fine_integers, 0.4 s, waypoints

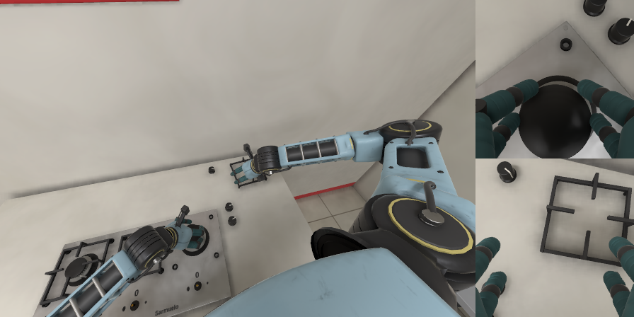R 461 -271 134, 50 0 -86, 1 -100 0, 98, tips 19 -57 131, 19 57 131, -19 57 131, -19 -57 131. L 371 8 80, 30 -39 -87, -80 -59 -1, 34, tips 19 28 130, 19 -22 129, -19 -42 131, -19 42 131. Base. Camera 122 -40 670, 59 -33 -74, -48 -87 0
46130,-27053,13353,-30299,-80,-8178,9811,1893,-5718,13143,1857,5713,13123,-1857,5672,13097,-1857,-5694,13148,37053,845,8015,25358,-12846,6752,3357,1858,2767,12980,1857,-2211,12904,-1857,-4155,13094,-1857,4241,13086,0,0,0

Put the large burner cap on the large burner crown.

46155,-26982,13327,-30302,-84,-8178,9816,1888,-5736,13139,1857,5705,13174,-1857,5677,13091,-1857,-5726,13141,36557,398,6863,25205,-13005,6685,3313,1858,2823,13001,1857,-2196,12886,-1857,-2372,12896,-1857,2354,12894,-29,41,0
